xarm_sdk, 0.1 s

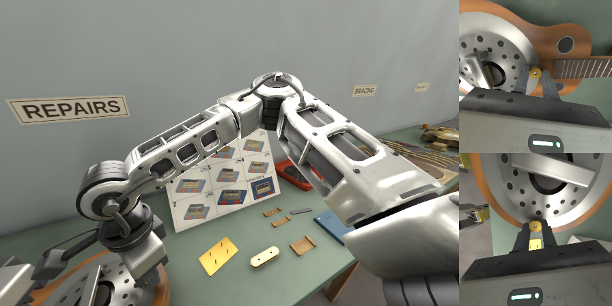R 335 -5 100, 0 0 -100, 95 32 0, 24. L 358 170 100, 0 0 -100, 39 92 0, 27. Base. Camera 117 -49 441, 75 -48 -45, -54 -84 0
right.set_servo_cartesian([334.9, -4.6, 100.0, -179.9, 0.1, 108.6])
right.set_gripper_position(182)
left.set_servo_cartesian([357.9, 170.2, 100.0, -180.0, 0.0, 157.3])
left.set_gripper_position(205)
base.move(0.0, 0.0, 0.0)

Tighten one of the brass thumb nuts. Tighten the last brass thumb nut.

right.set_servo_cartesian([335.0, -4.5, 100.1, -179.9, 0.1, 108.1])
right.set_gripper_position(290)
left.set_servo_cartesian([358.2, 170.1, 100.3, -180.0, 0.0, 156.4])
left.set_gripper_position(273)
